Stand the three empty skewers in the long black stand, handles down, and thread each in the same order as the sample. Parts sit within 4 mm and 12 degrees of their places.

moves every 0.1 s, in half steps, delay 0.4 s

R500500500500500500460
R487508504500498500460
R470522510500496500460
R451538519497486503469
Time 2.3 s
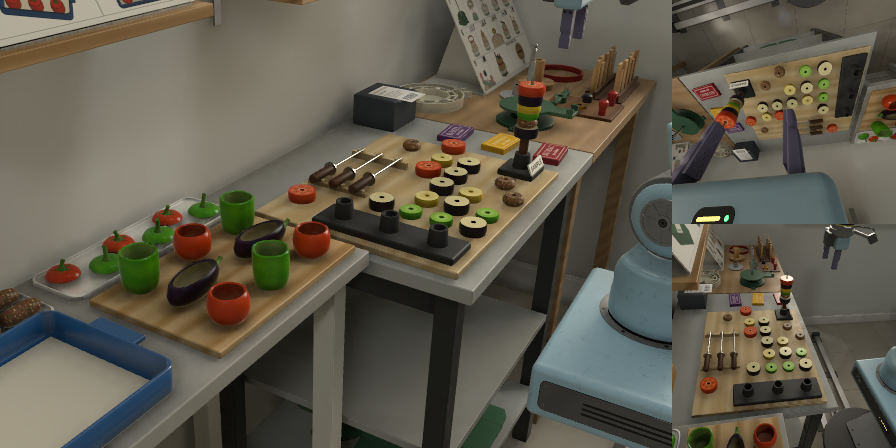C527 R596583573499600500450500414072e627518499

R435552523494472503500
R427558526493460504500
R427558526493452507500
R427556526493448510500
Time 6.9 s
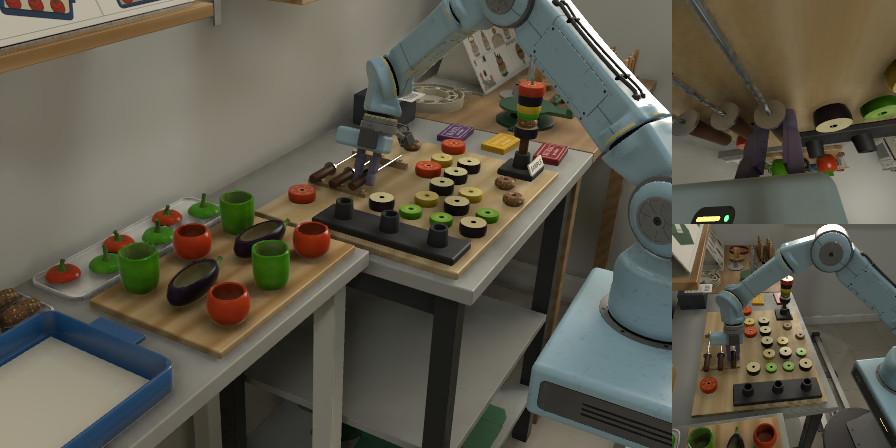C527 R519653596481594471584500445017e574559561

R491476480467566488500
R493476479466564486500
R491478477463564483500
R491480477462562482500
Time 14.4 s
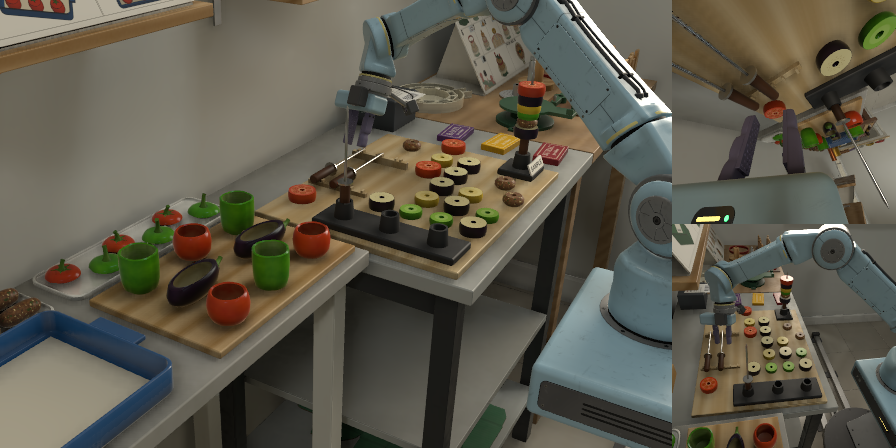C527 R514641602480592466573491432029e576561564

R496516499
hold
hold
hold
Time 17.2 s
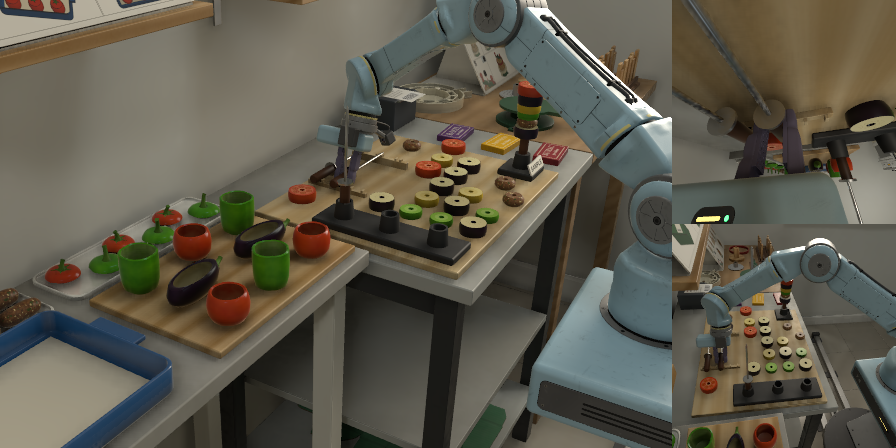C527 R510655601481594471585500447017e572567566

R511478466466562483500
R512478465464562479500
R514480466463562478500
R514484466462560476500
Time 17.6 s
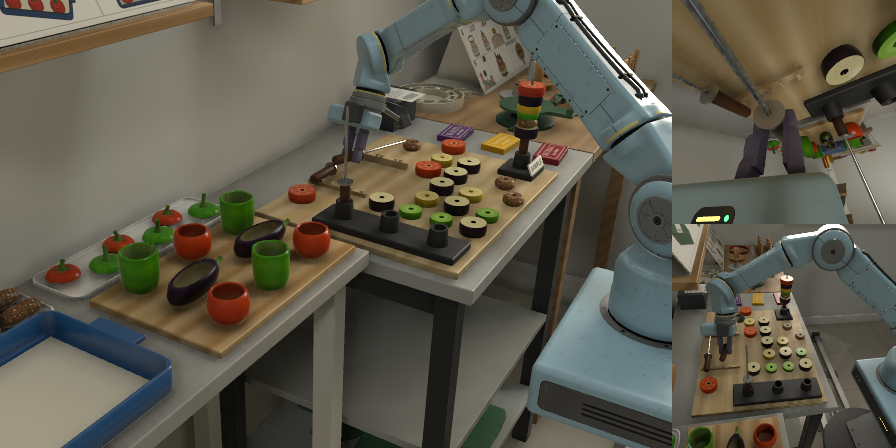C527 R513644594477590463561484422017e575558561

R514486466460558475500
R512486465460556472500
R514488466457554469500
R515490467456554468500
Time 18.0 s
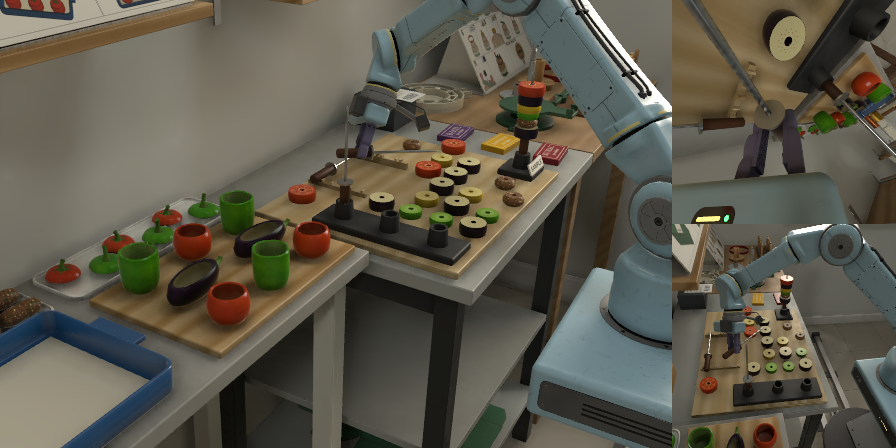C527 R516639587470582452515454412017e576554558

R517490469456550468500
R515490467456548465500
R514492469454546464500
R512494467453544462500
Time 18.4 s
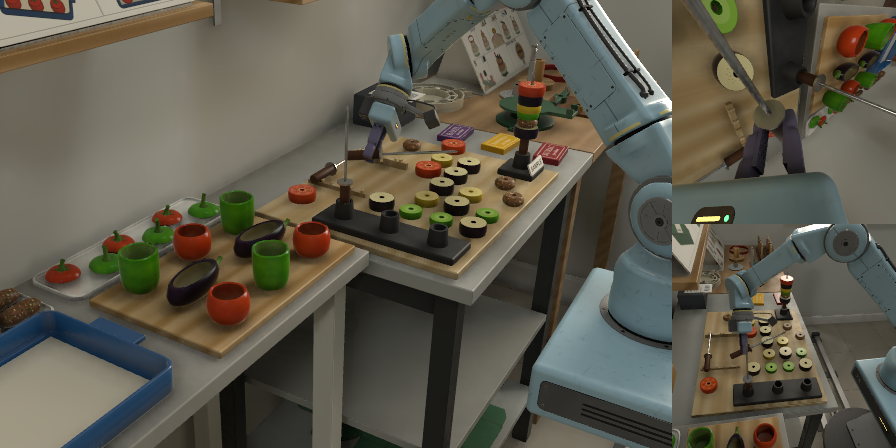C527 R519636579464573441468431434017e577552555

R514494469453542462500
R514494466453540460500
R512494465451538458500e486502489
R512496465450534457500e484504490
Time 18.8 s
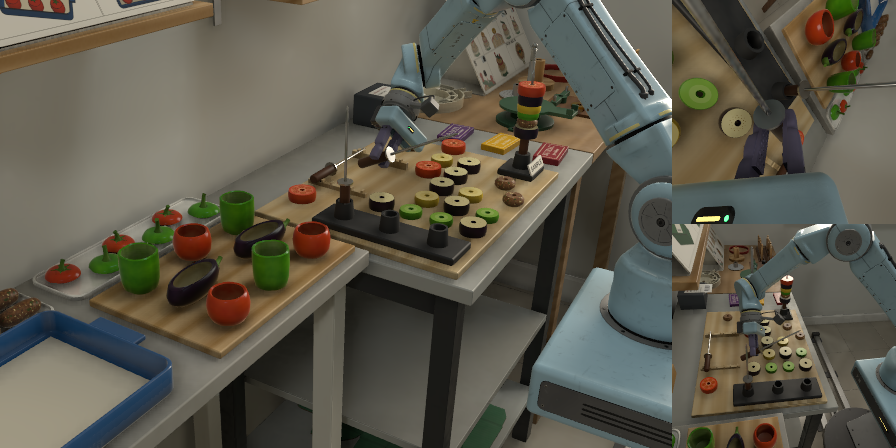C527 R522634572458561433432430478017e576551553

R509500465450532457500e484506493
R507500462451530458500
R502502455459524465500
R498504451469516472500
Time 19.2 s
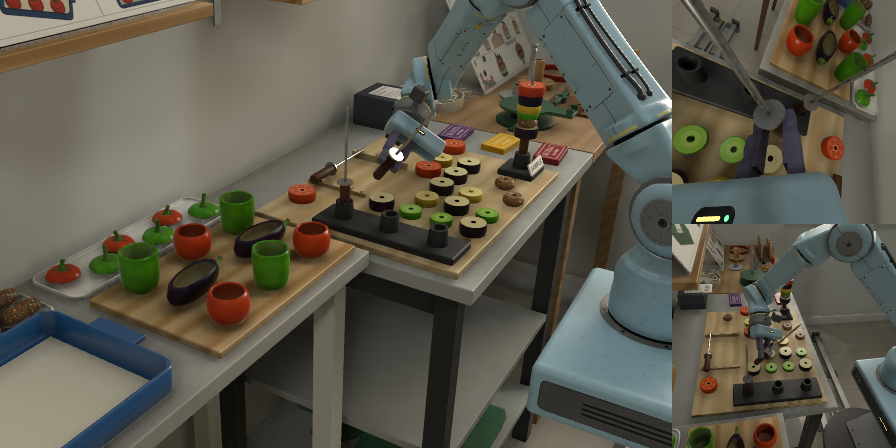C527 R525633565454549426414455523017e574551551

R494506458481508485500
R491506469
R496504484
hold
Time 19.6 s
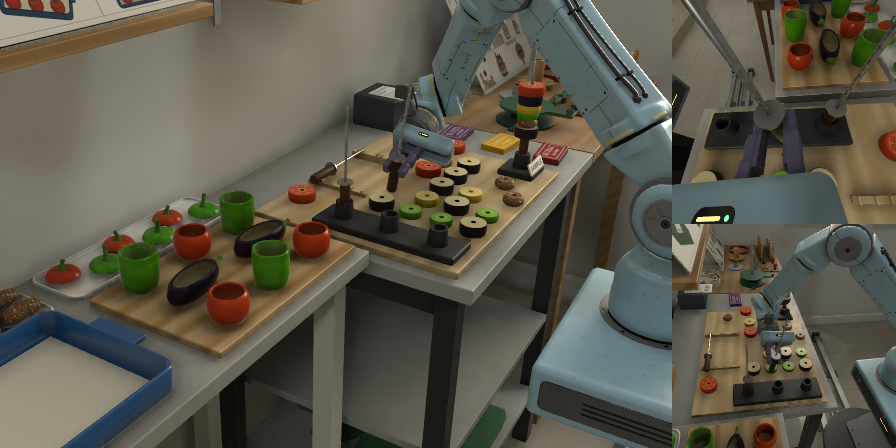C527 R526633557451538421413489549017e571551549

hold
hold
hold
R499510501
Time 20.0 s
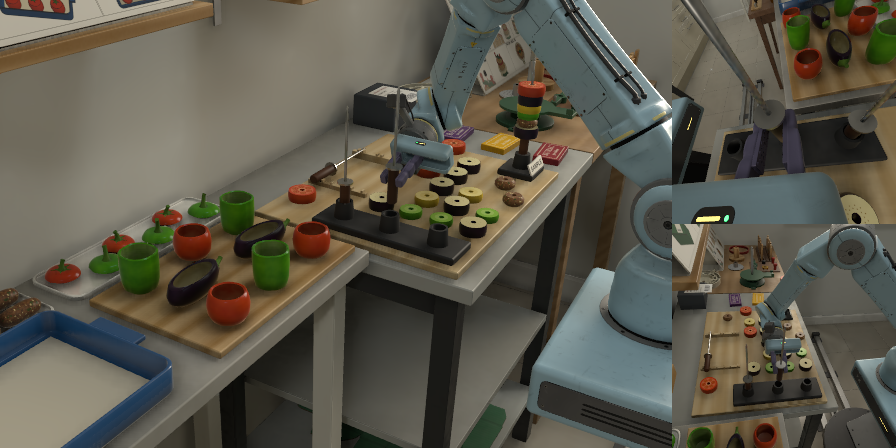C527 R524634550451535420415499552017e569551547

R497522500
R497524500
R500520500
R501522501
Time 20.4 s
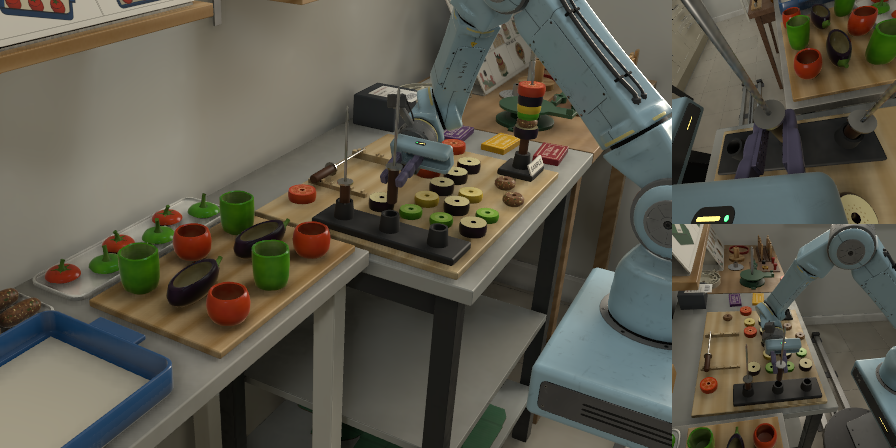C527 R524635550451535420415499552017e568551547

R500526500
R500528500
R500528500
R500522500
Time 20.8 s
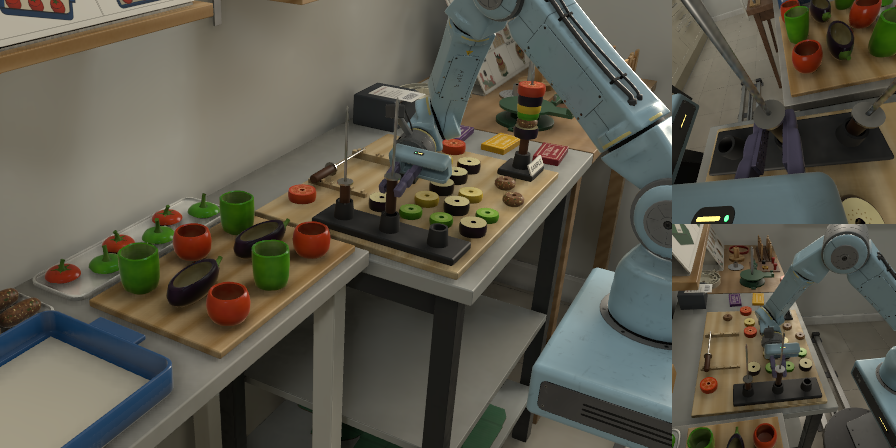C527 R524640550451535420415499552017e567554548

R500514500
R500508500
hold
hold
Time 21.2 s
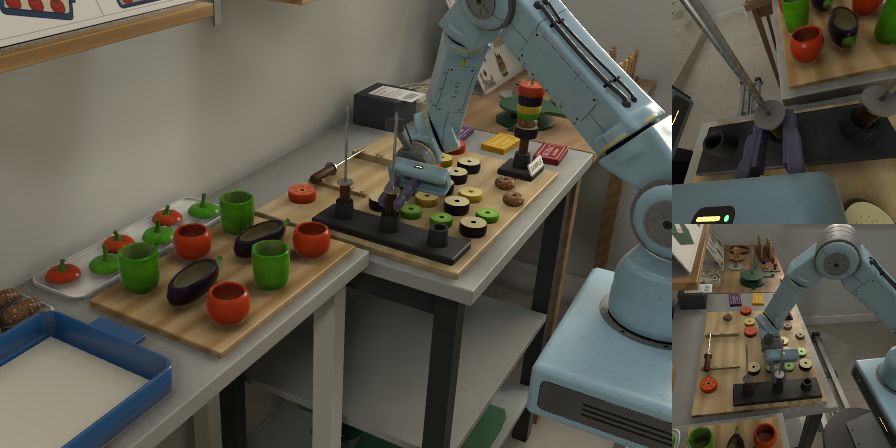C527 R524646551451534420415499552017e564559551

R500500500500500500512
hold
hold
hold
hold
